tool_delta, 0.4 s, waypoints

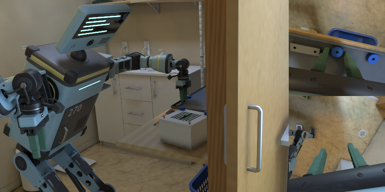R -341 370 851, 0 100 0, 0 0 -100, 50. L 203 514 1812, -1 100 1, 54 0 84, 36. Base. Camera 542, -2 26 97, 100 7 0

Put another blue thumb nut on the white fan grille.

R500500500 L500500506500500501500
